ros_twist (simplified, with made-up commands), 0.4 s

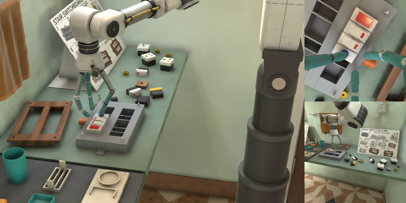R 532 -85 63, 0 0 -100, 100 2 0, 36, tips 0 -24 199, 21 12 199, -21 12 199. Base. Camera 88 1057 779, 19 -85 -49, -98 -21 -1

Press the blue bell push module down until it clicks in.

twist: {linear: {x: 0.001, y: 0.001, z: 0.025}, angular: {x: 0.00, y: 0.00, z: 0.00}}
gripper: {position: 0.036}
thumb: {thumb_x: 0.000, thumb_y: -0.002, thumb_z: 0.002}
index: {index_x: 0.000, index_y: 0.000, index_z: 0.000}
middle: {middle_x: 0.000, middle_y: 0.000, middle_z: 0.000}
cmd_vel: {linear: {x: 0.000, y: 0.000}, angular: {z: 0.000}}
